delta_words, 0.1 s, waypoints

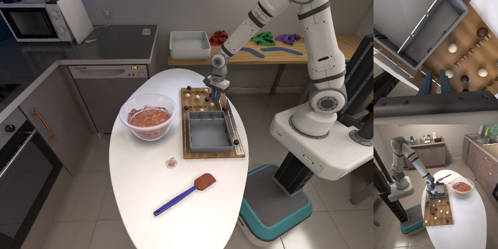R 155 585 813, 0 100 0, -76 0 65, 16. Base. Camera 688, 0 69 73, 100 -1 0

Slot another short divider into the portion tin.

R right 20 away 50 ccw 22 B500500500
